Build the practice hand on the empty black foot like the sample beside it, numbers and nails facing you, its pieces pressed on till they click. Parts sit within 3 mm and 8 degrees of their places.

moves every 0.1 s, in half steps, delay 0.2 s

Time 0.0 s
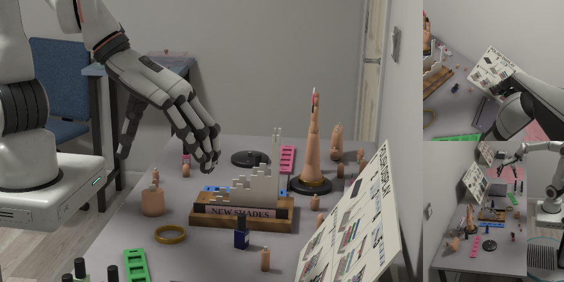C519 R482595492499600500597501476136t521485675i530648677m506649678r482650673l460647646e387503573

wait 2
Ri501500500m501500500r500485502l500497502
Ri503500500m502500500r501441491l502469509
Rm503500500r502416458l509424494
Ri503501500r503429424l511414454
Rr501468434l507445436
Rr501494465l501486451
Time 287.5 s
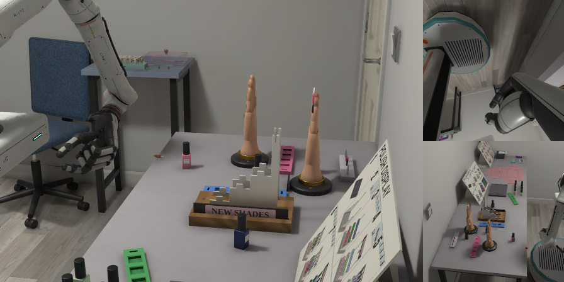C519 R402648625435500424550576458005t521547677i523585678m509562605r486557593l470556584e402529641

R498500498
R498500498500498500500
hold
hold
R518496495487496479500
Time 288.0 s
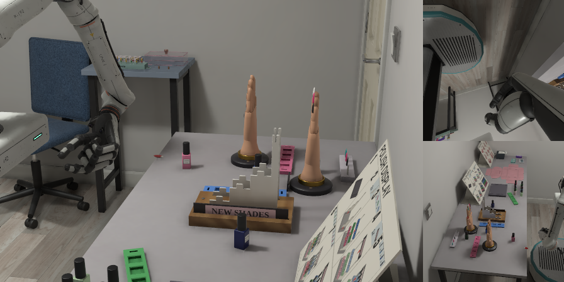C519 R402648624436500423552574457005t521547677i522585678m509562606r486557593l470556585e401530642

R536496492476490455500
R544496494473486445500
R544494498475484443500
R546494502479484441500
R546496506483482443500
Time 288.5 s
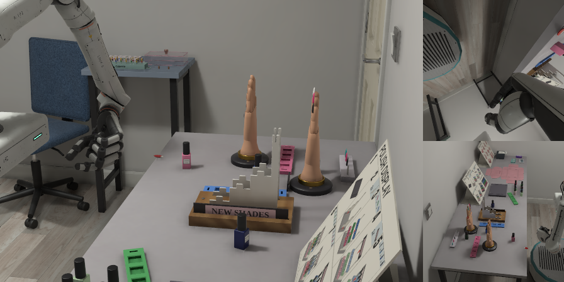C519 R413648623446510416580536453005t521547677i522585678m509562606r486557593l470556585e398533645

R549494512487480443500
R547494518491480440500
R545494522495478440500
R545494528497478440500
R544494532501476442500
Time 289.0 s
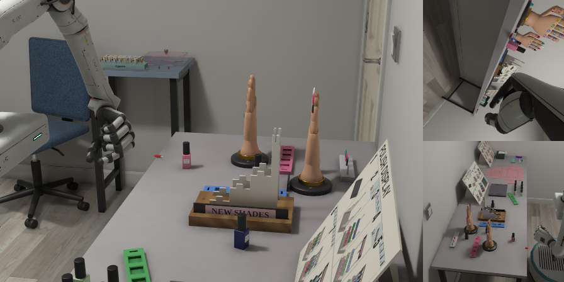C519 R426647627469526409593489465005t521547677i522585678m509562606r486557593l470556585e393538650

R542496536505476442500
R538496540507474442500
R536496542509472443500
R532496547513472445500
R528498551517472445500
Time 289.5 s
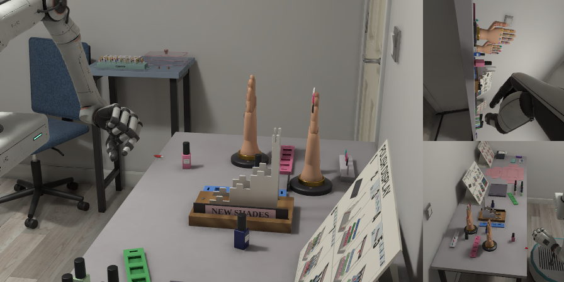C519 R440647639512539409577439484005t521547677i522585678m509562606r486557593l470556585e388546655

R525498553519470447500
R521498555522470449500
R515498557524468451500
R511498554524470457500
R506498546520474465500
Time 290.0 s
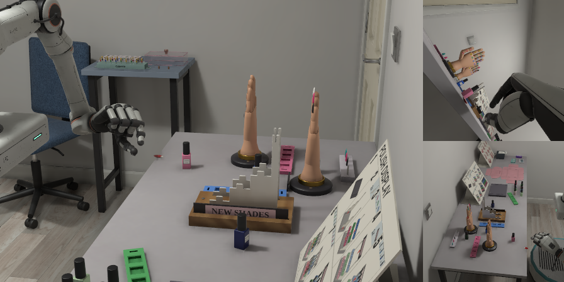C519 R447646654551541424549414486005t521547677i522585678m509562606r486557593l470556585e382555658

R504498532515482475500
R503498518509488486500
R502498506504494494500
hold
R500498498
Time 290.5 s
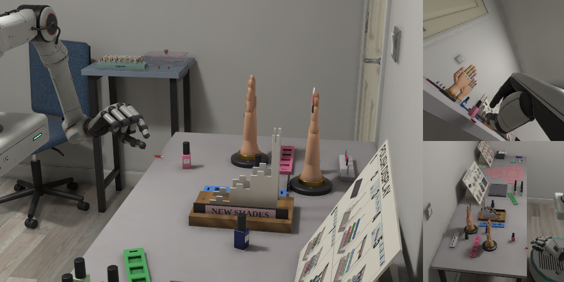C519 R449646663569537439533408481005t521547677i522585678m509562606r486557593l470556585e379559659

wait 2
R500516498
R502534498
R504544496
R508542496
R514534495
